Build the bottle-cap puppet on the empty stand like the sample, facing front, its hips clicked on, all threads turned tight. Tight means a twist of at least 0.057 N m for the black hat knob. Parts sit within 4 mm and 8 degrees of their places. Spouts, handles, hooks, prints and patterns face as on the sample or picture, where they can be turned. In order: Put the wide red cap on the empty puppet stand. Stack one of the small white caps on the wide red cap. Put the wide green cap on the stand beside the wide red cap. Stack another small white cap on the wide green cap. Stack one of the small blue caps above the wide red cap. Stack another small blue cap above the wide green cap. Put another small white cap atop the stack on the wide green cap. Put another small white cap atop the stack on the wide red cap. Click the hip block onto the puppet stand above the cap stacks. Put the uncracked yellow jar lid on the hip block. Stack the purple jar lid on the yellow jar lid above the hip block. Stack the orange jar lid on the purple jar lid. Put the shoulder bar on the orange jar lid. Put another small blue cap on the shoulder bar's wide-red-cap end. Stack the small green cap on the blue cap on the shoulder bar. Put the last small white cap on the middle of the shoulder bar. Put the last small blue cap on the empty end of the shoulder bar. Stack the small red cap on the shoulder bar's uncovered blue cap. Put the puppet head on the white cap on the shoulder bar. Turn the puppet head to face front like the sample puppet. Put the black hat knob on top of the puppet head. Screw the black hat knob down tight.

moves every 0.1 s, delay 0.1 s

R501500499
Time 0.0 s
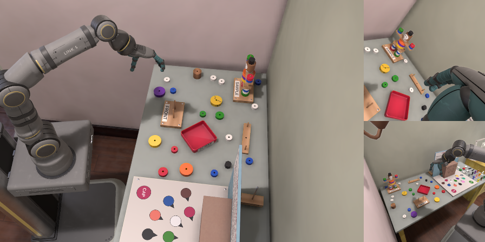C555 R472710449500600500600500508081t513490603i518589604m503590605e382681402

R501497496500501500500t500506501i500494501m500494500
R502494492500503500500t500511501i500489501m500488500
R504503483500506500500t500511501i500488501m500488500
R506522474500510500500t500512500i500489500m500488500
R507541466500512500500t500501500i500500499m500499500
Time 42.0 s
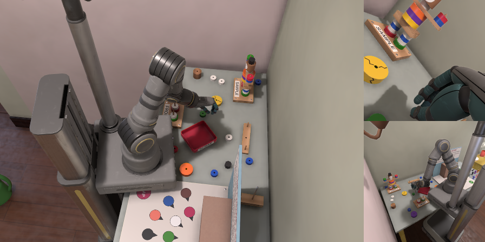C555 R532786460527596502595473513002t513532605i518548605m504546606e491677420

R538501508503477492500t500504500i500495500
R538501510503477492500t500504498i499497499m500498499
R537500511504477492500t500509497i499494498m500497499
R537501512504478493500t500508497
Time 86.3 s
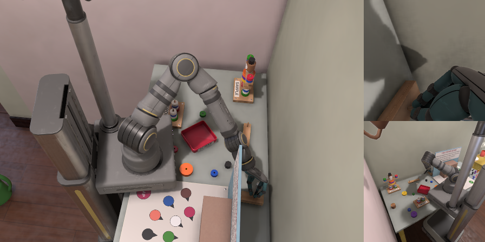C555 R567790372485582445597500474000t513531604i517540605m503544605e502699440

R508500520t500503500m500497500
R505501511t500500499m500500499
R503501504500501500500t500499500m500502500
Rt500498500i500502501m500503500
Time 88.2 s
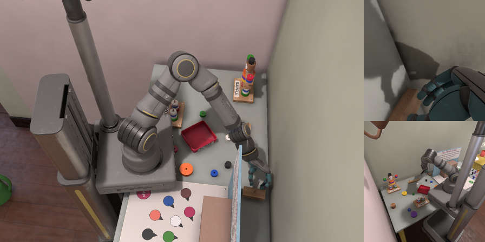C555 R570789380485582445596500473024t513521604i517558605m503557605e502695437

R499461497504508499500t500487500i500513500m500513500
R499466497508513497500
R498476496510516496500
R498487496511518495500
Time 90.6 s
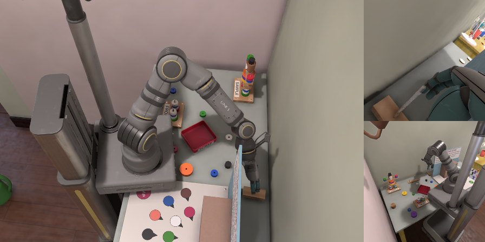C555 R564775375521598500501500400051t513508604i517571605m503571605e494681426

R496517498499517488500e508517519
R497524498499513491500
R498525498499508495500
R499519499500504498500
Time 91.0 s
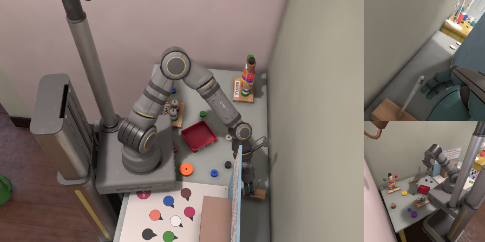C555 R563781375534594494482500402051t513508604i517571605m503571605e497686432

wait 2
R500500499
hold
R501501499
R503507499
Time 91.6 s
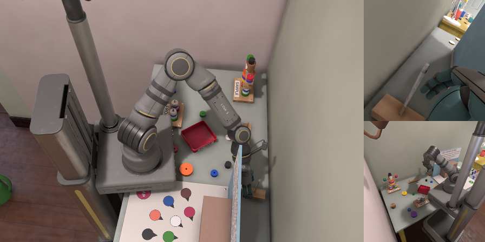C555 R563785374534594493480500402051t513508604i517571605m503571605e499690434

R506515499
R508522498
R509524498t500504500i500497500m500497500
R508523497t500506500i500494500m500495500
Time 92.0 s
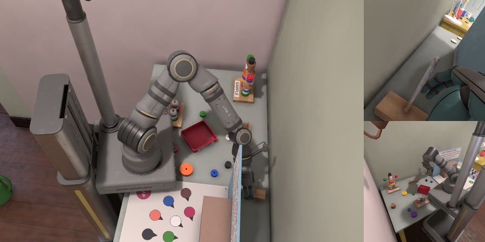C555 R564788374534594493480500402051t513508604i517571605m503571605e502693435

R507520498
R505514498t500505500i500495500m500495500
Rt500504500i500495500m500495500
Rt500504500i500495500m500495500
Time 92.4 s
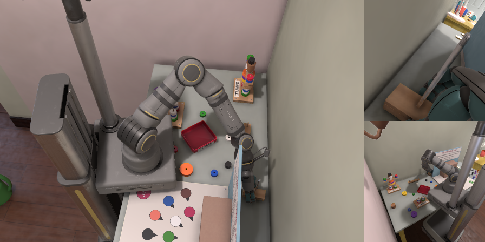C555 R567796374534594493480500402040t513513604i517565605m503566605e507699436

Rt500504500i500496500m500496500
Rt499500500i500498500m500496500
R500498500t500501500m501500500
R500490504t500506499i500497499m500499499
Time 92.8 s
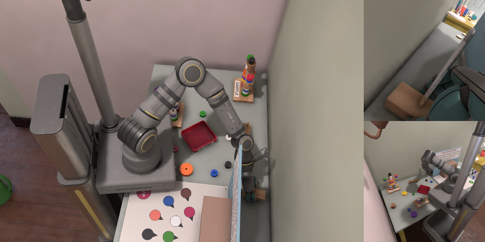C555 R567797373534594493480500402034t513515604i517561605m503561605e508699435

R499481510t501512498i500494499m500498499
R495475527t501513498i500493499m500497499
R491475543i500492499m500496499
R488479558m500495499
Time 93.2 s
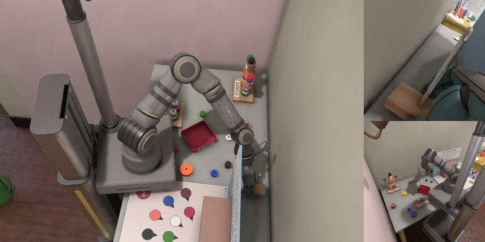C555 R566790379535594493480500402031t513517604i517561605m503561605e504696436

R488483563e465489515
R488486565e468492513
R488488562e473494510
R490494551e480499509
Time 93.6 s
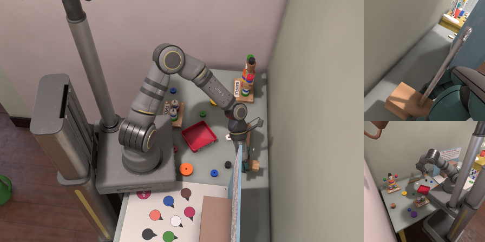C555 R562784401535594493480500402031t513517604i517560605m503561605e491691442

R493501537e489502508
R497503520e496504505
R499502508e499502503
Re500501500
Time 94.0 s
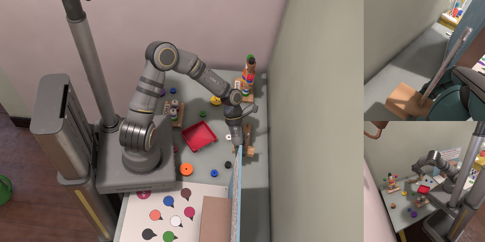C555 R559784413534594493480500402031t513517604i517560605m503561605e486691445

hold
hold
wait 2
B497500500
B487500500
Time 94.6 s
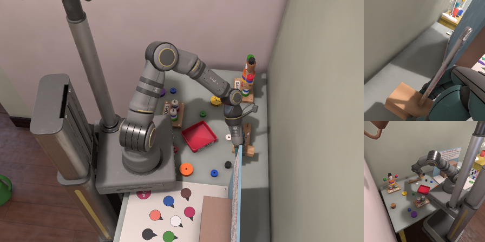C555 R559784413534594493480500402031t513517604i517560605m503561605e485691445

B473500500
B459500500
B448500500
B439501500
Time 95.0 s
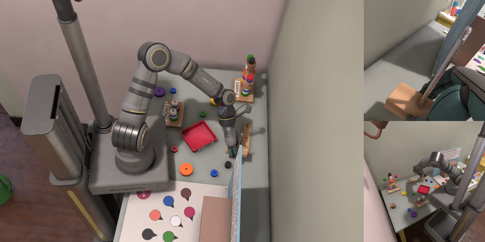C555 R551784413534594493480500402031t513517604i517560605m503561605e476691444

B434501500
B432501500
B434500500
B439500500
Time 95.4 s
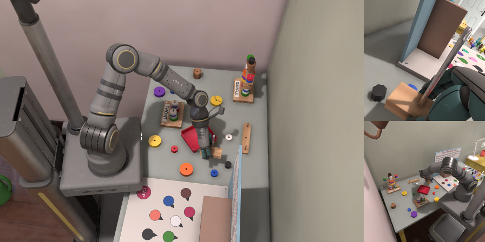C555 R525784411534594493480500402031t513517604i517560605m503561605e451691442

B448500500
B459500500
B472500500
B487501500
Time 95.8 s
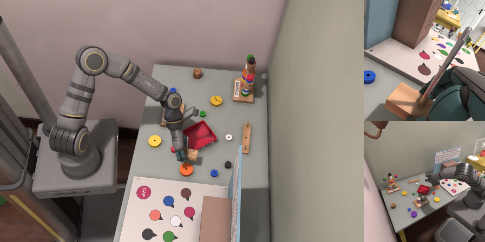C555 R503784409535594493480500402031t513517604i517560605m503561605e430691440

B497508500
B501523500
B501539500
B500551500
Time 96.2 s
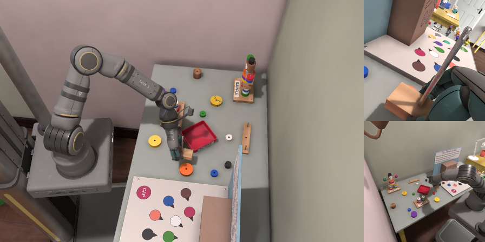C555 R500784411534594493480500402031t513517604i517560605m503561605e426692443

B500555500
B500552500
B501541500
B500524500
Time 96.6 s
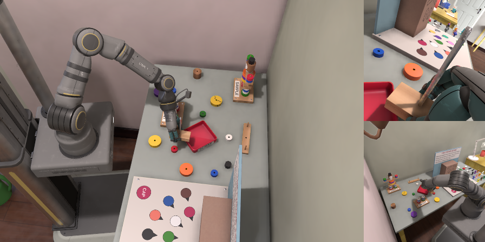C555 R498784433534594493480500402031t513517604i517560605m503561605e424691464

hold
hold
hold
R500500501
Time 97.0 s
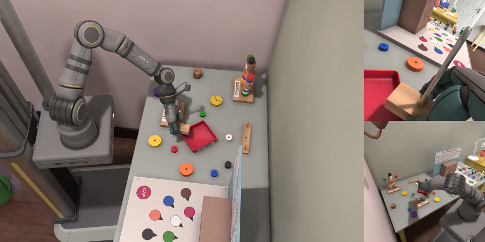C555 R498784438534594493480500402031t513517604i517560605m503561605e424691470

hold
hold
hold
R502491501500497500500
R504483503500494500500
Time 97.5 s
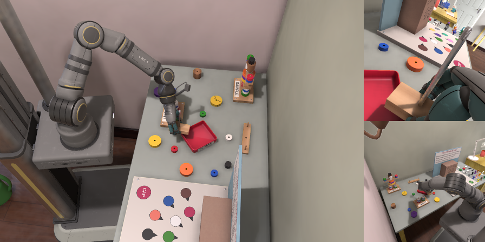C555 R498784438534594493480500402031t513517604i517560605m503561605e424691470

R507479508500488500500
R510482511500482500500
R513487514500478500500
R514491514500477500500
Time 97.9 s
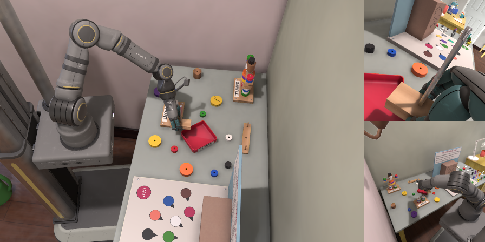C555 R500778441535594497492500400031t513517604i517560605m503561605e421688467

R514494515500477500500
R514496515501477500500
R513496515501477500500
R512496514501477500500
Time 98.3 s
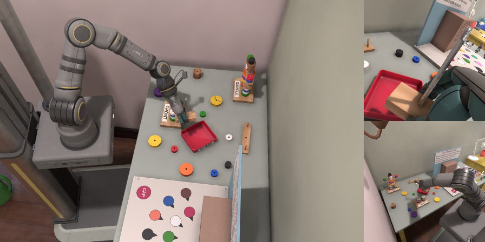C555 R504776447534594507520500402031t513517604i517560605m503561605e419685465

R510495513500477500500
R507496513500477500500
R504496512500477500500
R501496511501477500500
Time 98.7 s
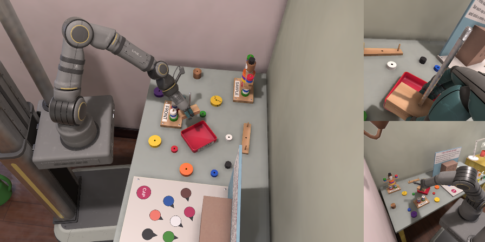C555 R508775452531594516546500411031t513517604i517560605m503561605e418682462

R497495510501477500500
R494495510500477500500
R490495509500477500500
R487496508500477500500
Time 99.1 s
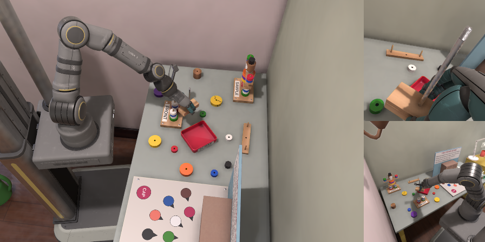C555 R507773456525594524569501428031t513517604i517560605m503561605e416679458

R484496507501477500500
R483496507501477500500
R482496508500477500500
R482496508500477500500t502512497m500497499
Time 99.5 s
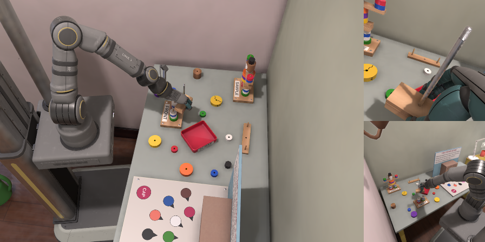C555 R502772460517594531586501449031t513517604i517560605m503561605e412676453

R482498508500477501500
R483500507501477501500e498492482
R485506505500480501500e501498496
R488511504500485500500e502504510
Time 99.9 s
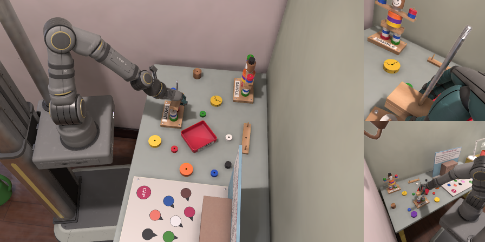C555 R495771463508594534597501475031t514517604i517561605m503561605e410672447

R493511503500492500500e503505512
Re502504507
hold
Rt500512498
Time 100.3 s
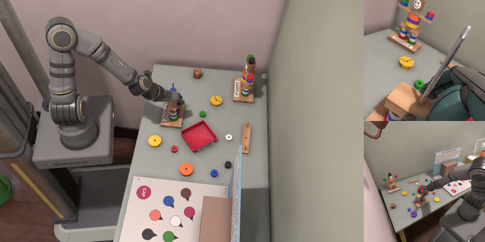C555 R491774464503594535599501489031t514517604i517561605m503561605e411674450

hold
hold
R502502499502499499500
R504504498503498498500
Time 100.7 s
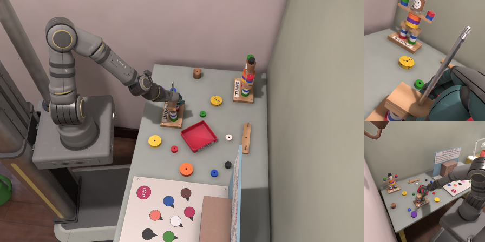C555 R491774464503594535599501489031t514517604i517561605m503561605e411674450

R504507498
R503507499
R501507499
R500506499500500499500
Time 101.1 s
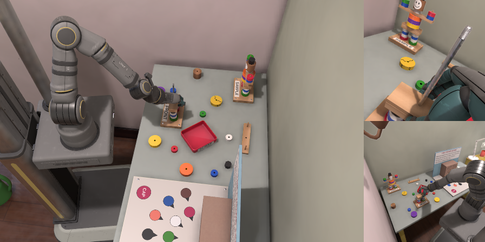C555 R493777464504593537600499490031t514517604i517561605m503561605e412676454

R500504499
hold
hold
hold
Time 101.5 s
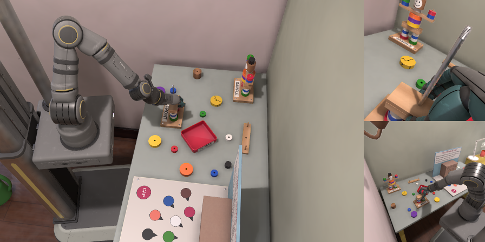C555 R492778464505593537600499490031t514517604i517561605m503561605e413678457

R501503499t501521495i500485496m501493499
R500507499t503534487i499477492m501488497
R500509499t504538483i499473489m501486495
R500508500t504539482i499472489m500485495
R500508499
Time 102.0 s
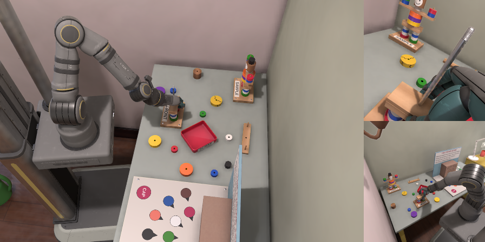C555 R492780464505593537600498490029t514518604i515560605m504560605e413680460

R500509499
R500509500
Ri491476491m500486495e502508510
R500507502
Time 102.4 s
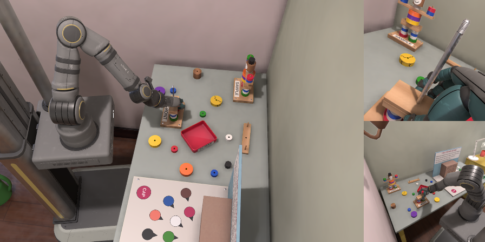C555 R493781463505592538599498490029t517517604i526558605m504559605e414680461

hold
Ri496474490
hold
R500504500
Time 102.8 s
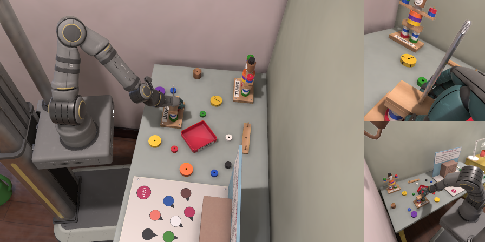C555 R492781464505592538600498491029t515518604i519560605m503560605e414681462

R500501500
R501498500
R501496500
R501496500
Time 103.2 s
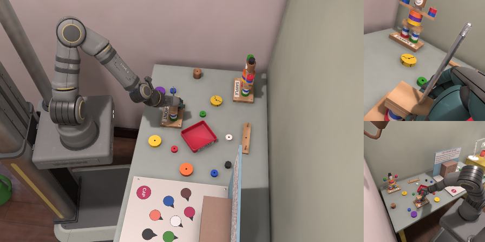C555 R492780464505592538600498491029t514518604i519560605m503560605e414680461

hold
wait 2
R500498499t502522494i499486496m501492498
R500499499t501500500i501500500m500499500
Rt500499500i500501500m500501500
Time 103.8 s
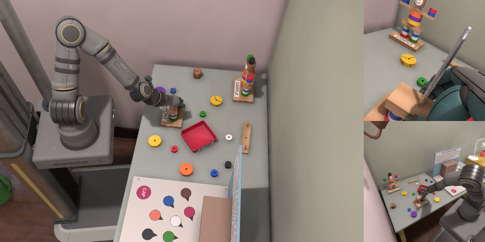C555 R492780464505593537600499490030t513517604i518560605m503560606e414680460

Rt500499500i500502500m500502500
Rt500499500i500502500m500502500
Rt500498500i500502500m500503500
Rt500493500i500507500m500507500
Rt500495500i499506500m501505500
